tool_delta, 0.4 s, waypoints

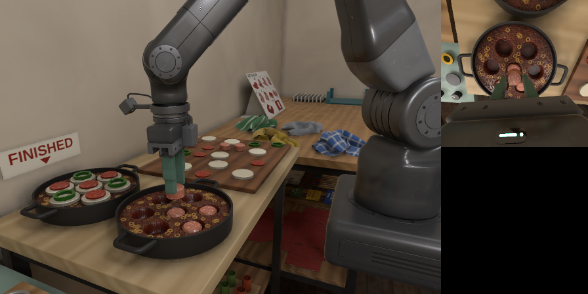R -89 229 528, 0 100 0, 22 0 98, 35. Base. Camera 320, 0 29 96, 100 1 0

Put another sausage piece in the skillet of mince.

R513437515501500500499 B500500500
